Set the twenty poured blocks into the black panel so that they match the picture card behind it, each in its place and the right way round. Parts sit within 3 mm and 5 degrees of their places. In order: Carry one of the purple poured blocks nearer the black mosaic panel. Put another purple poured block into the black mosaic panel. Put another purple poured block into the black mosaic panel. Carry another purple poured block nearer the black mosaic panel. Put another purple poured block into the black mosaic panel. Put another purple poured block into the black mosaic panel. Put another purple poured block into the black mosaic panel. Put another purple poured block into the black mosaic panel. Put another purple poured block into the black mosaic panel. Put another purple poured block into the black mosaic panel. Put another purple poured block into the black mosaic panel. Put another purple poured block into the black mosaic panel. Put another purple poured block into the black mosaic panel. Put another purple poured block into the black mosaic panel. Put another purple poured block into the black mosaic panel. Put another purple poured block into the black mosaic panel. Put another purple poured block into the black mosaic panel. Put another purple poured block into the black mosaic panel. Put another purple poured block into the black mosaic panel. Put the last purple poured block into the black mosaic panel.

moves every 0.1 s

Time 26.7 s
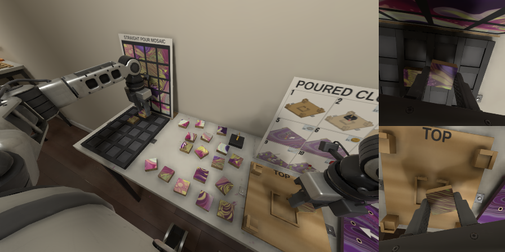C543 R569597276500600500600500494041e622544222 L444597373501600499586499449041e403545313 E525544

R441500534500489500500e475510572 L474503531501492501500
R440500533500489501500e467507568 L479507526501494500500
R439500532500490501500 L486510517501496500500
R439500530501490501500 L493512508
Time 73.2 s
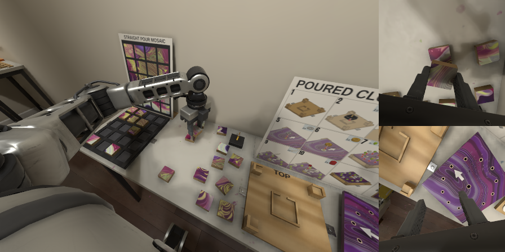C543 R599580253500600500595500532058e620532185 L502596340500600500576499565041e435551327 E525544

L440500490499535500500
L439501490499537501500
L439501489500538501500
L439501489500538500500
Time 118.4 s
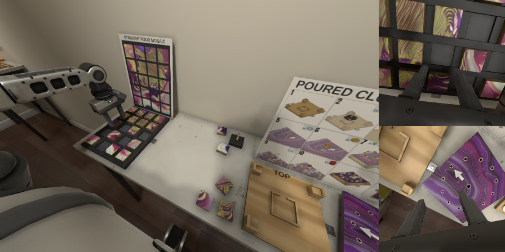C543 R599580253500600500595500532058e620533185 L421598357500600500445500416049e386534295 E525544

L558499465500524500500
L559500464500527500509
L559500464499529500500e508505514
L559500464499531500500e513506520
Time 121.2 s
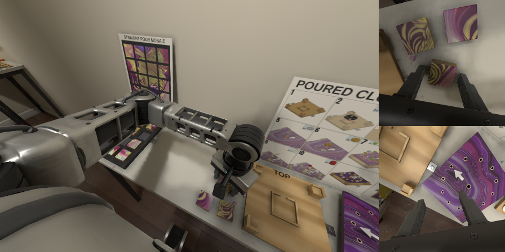C543 R599580253500600500595500532058e620532185 L527608291500600500437500578058e464555325 E525544

L500503500500500500460
L500500500500500500460
L500500500500500500460
L500500500500500500490
L500498500500500500490
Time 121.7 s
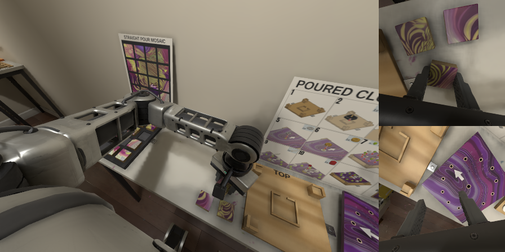C543 R599580253500600500595500532058e620533185 L527608291500600500437500578041e464556325 E525544

L500486500500500500490
L498474502500496499500
L484472511500481500500
L468478521499465500500
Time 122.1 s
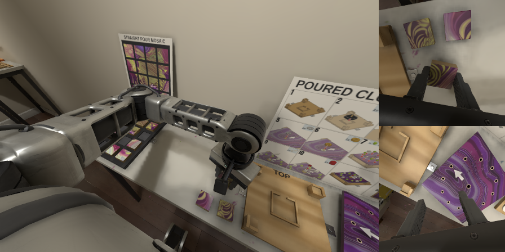C543 R599580253500600500595500532058e620533185 L525600293500600500428500570041e461552327 E525544

L461488526499456500500
L461497526500454501500
L463500525500453501500
L465500523500453500500
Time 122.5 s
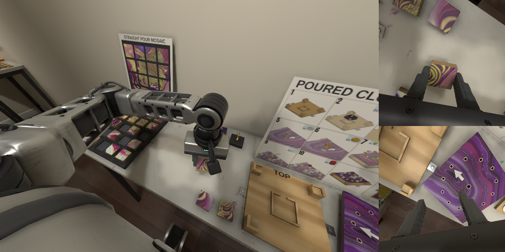C543 R599580253500600500595500532058e620532185 L508596304501600500400501509041e440551328 E525544

L467501522500454500500
L468501521500454501500
L469500521500453501500
L469500521500453500500e465491488
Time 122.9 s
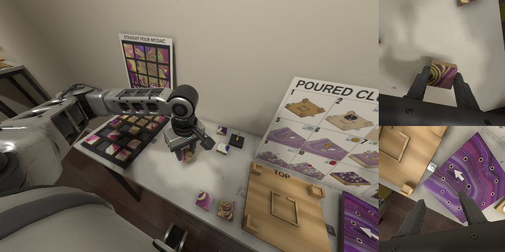C543 R599580253500600500595500532058e620532185 L494597313500600500418500443041e423551323 E525544

L469500521500454500500
L470500521500454500500
L469500520500454500500
L469500521500453500500
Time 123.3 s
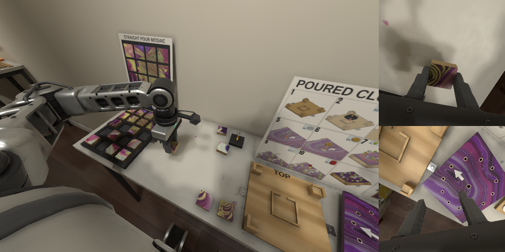C543 R599580253500600500595500532058e620532185 L481596322500600500474500404041e409547317 E525544

L468500522500453500500
L467500522500454501500
L465500523500454500500
L464500525500454500500
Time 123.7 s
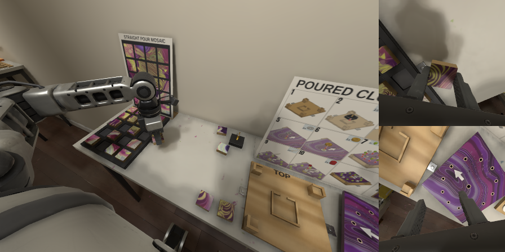C543 R599580253500600500595500532058e620532185 L466596332500600500542500409041e398543309 E525544

L462501526500455500500
L462504526500459500500
L471510519500469500500
L482514511500480500500
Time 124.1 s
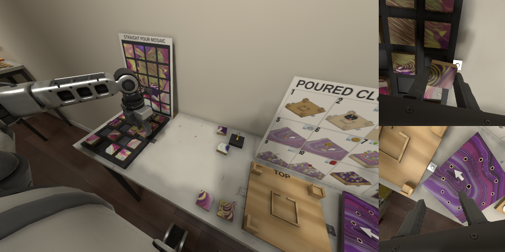C543 R599580253500600500595500532058e620532185 L452599343501600500586499449041e392540303 E525544

L492511505501491501500
L498504502
L500500500500500500500
hold
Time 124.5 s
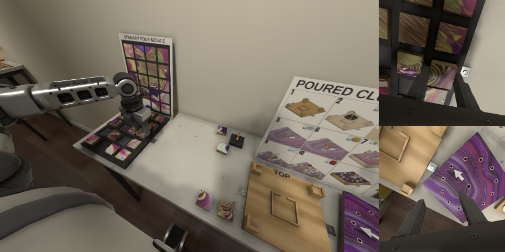C543 R599580253500600500595500532058e620532185 L449601344500600500590500456041e391540302 E525544

hold
L501504501
L501508501
L500509500
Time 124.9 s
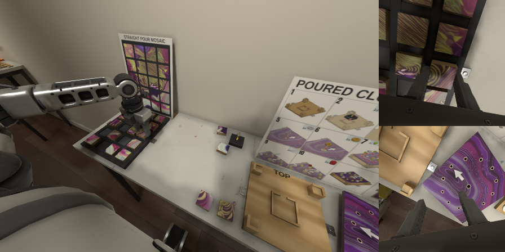C543 R599580253500600500595500532058e620532185 L450603344500600500590500456041e391541302 E525544

L500507500
L500506500
L500506500
hold
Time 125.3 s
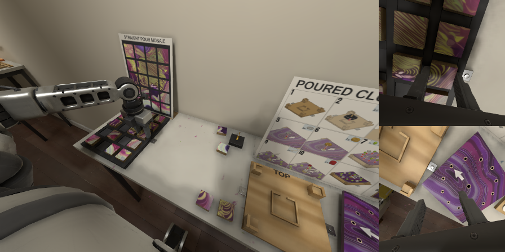C543 R599580253500600500595500532058e620533185 L449606344500600500590500456041e391541302 E525544

hold
L501502500500500500510
L501502500500500500508
L500501500
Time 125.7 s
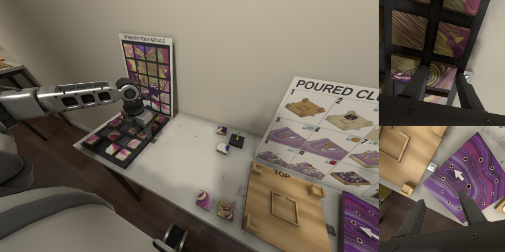C543 R599580253500600500595500532058e620532185 L449606344500600500590500456049e391541302 E525544

hold
L500499500
L500488500
L504476499
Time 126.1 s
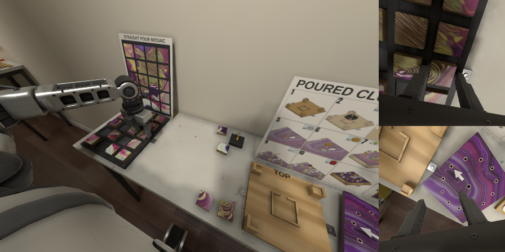C543 R599580253500600500595500532058e620532185 L450602344500600500590500456049e391541302 E525544

L524479495e510500512
L547489491e525510526
L560496489500501500500e536515533
L562498488500502500509e543518533
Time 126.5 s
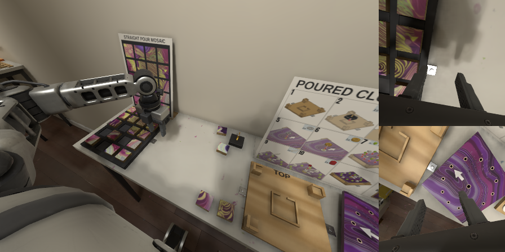C543 R599580253500600500595500532058e620533185 L470598340500600500589500455049e400544311 E525544

L563499488e548518531
L563500488500501500500e553516528
L563500487500502500500e556512524
L563499488
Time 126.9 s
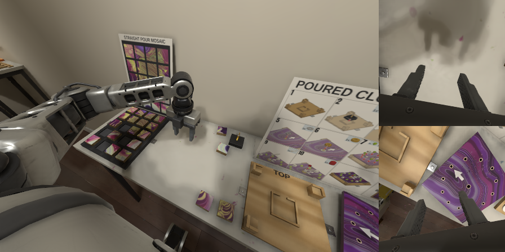C543 R599580253500600500595500532058e620533185 L497598334500600500588500453058e423551323 E525544

L563499488500502500500
L563499488
L561499487500502499500
L556499489
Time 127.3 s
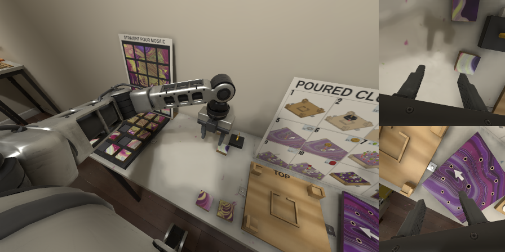C543 R599580253500600500595500532058e620533185 L524598329500600499587500451058e450554328 E525544

L542501492
L526503495
L512503498
hold
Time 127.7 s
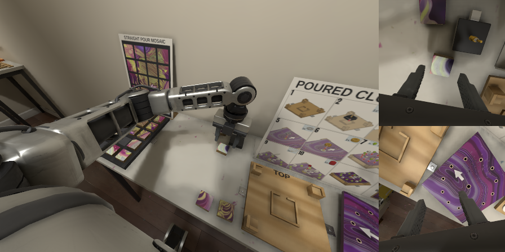C543 R599580253500600500595500532058e620533185 L534598327500600500587500451058e462554326 E525544

hold
hold
hold
L499512500500501500500
